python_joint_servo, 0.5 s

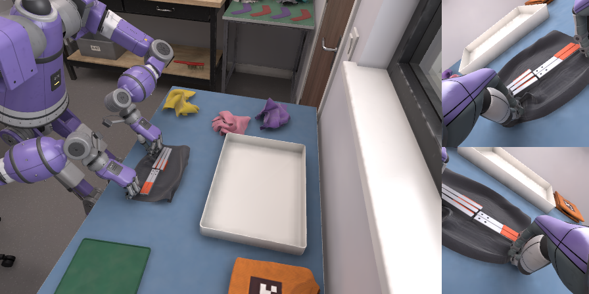R joints 13 46 -16 130 15 -67 42, 390 -227 14, 2 3 -100, 100 -1 2, 0, tips 15 48 120, 23 56 125, 4 54 124, -12 51 122. L joints 82 18 -100 116 16 -91 99, 386 -49 15, 0 -3 -100, -100 5 0, 0, tips 13 -45 123, 21 -47 124, 6 -49 125, -12 -47 121. Torso joints 432. Base. Camera 790 -712 762, -15 71 -69, 97 24 3
right.servo_j([0.235, 0.798, -0.278, 2.271, 0.265, -1.173, 0.735])
right.gripper.move(0.000)
right.move_thumb(0.015, 0.048, 0.120)
right.move_index(0.023, 0.056, 0.125)
right.move_middle(0.004, 0.054, 0.124)
right.move_ring(-0.012, 0.051, 0.122)
left.servo_j([1.433, 0.319, -1.737, 2.016, 0.273, -1.588, 1.732])
left.gripper.move(0.000)
left.move_thumb(0.013, -0.045, 0.123)
left.move_index(0.021, -0.047, 0.124)
left.move_middle(0.006, -0.049, 0.125)
left.move_ring(-0.012, -0.047, 0.121)
torso.move(0.432)
base.move(0.000, 0.000, 0.000)

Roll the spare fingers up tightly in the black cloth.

right.servo_j([0.238, 0.800, -0.277, 2.270, 0.269, -1.176, 0.733])
right.move_thumb(0.020, 0.075, 0.105)
right.move_index(0.019, 0.033, 0.115)
right.move_middle(0.005, 0.044, 0.120)
left.servo_j([1.435, 0.319, -1.733, 2.021, 0.275, -1.591, 1.730])
left.move_thumb(0.020, -0.080, 0.102)
left.move_index(0.018, -0.026, 0.113)
left.move_middle(0.005, -0.039, 0.119)
